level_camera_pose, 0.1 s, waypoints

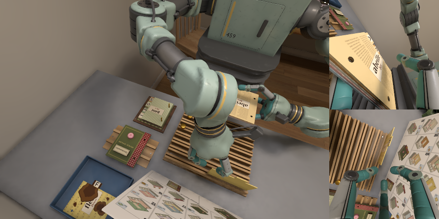R 138 422 135, 27 95 -17, -54 0 -84, 33, tips 0 -24 146, 21 13 146, -21 12 147. L 256 405 350, -91 2 42, -1 -100 1, 65, tips 0 41 147, 35 -20 147, -35 -20 147. Base. Camera 588, 2 81 59, 100 -2 0
R535606284527595483446500416033t500500500i500500500m500500500 L564601337409502542499400501065t500500500i500500500m500500500 B500500500

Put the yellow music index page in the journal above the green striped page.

R551608277530594485459498409033 L564601338409503541498400501065i500501500
